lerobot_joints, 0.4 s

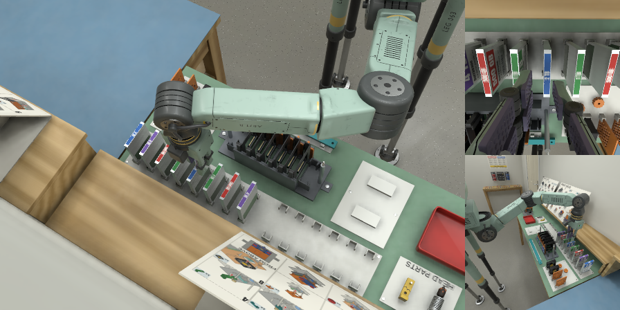R joints -14 112 86 81 68 98 119, 708 -275 141, -1 1 -100, -14 -99 0, 24. Torso joints 594. Base. Camera 1029 35 1146, -33 -22 -92, -39 92 -9
{"j1.pos": -13.9, "j2.pos": 112.3, "j3.pos": 85.6, "j4.pos": 81.3, "j5.pos": 67.9, "j6.pos": 97.9, "j7.pos": 118.5, "grip.pos": 20, "t1.pos": 594.5, "forward.pos": 0.0, "left.pos": 0.0, "turn_left.pos": 0.0}

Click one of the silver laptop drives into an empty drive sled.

{"j1.pos": -13.0, "j2.pos": 111.4, "j3.pos": 86.5, "j4.pos": 81.1, "j5.pos": 69.2, "j6.pos": 96.5, "j7.pos": 118.3, "grip.pos": 20, "t1.pos": 594.5, "forward.pos": -0.1, "left.pos": 0.0, "turn_left.pos": 0.0}
